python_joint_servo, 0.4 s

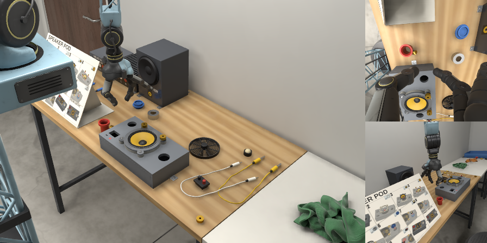R joints -28 58 2 122 58 -4 -27, 488 240 151, 3 -1 -100, 100 -3 3, 34, tips 0 -30 176, 30 125 157, 0 27 178, -30 125 157. Torso joints 883. Base. Camera -168 -977 996, 51 64 -58, 78 -62 0
arm.servo_j([-0.490, 1.017, 0.037, 2.137, 1.017, -0.063, -0.478])
arm.gripper.move(0.034)
arm.move_thumb(0.000, -0.030, 0.176)
arm.move_index(0.030, 0.125, 0.157)
arm.move_middle(0.000, 0.027, 0.178)
arm.move_ring(-0.030, 0.125, 0.157)
torso.move(0.883)
base.move(0.000, 0.000, 0.000)

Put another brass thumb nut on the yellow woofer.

arm.servo_j([-0.502, 1.101, 0.081, 2.140, 0.771, -0.171, -0.659])
arm.move_middle(0.000, 0.028, 0.178)
arm.move_ring(-0.030, 0.124, 0.157)
